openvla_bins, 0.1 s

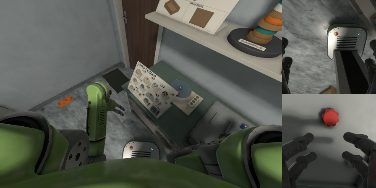R 551 338 645, 0 53 85, -66 63 -40, 47, tips 19 -31 147, 18 31 147, -18 31 146, -18 -30 146. L -195 121 641, 0 53 85, 100 5 -3, 126, tips 18 74 147, 18 -74 147, -18 -74 147, -18 74 147. Base. Camera 788, 0 -53 -85

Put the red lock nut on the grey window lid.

130 134 127 127 123 119 95 128 128 128 128 128 128 128 128 128 128 128 128 128 128 128 128 128 128 255 128 128 128 128 128 128 128 128 128 128 128 128 128 128 128
